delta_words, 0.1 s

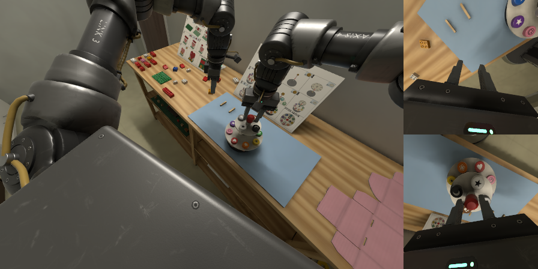R 199 412 358, 0 100 -1, -97 0 25, 37. L 56 405 540, 0 100 0, -18 0 -98, 37. Camera 597, 0 83 56, 100 0 0

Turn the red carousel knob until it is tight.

R left 1 up 1 ccw 22 L right 0
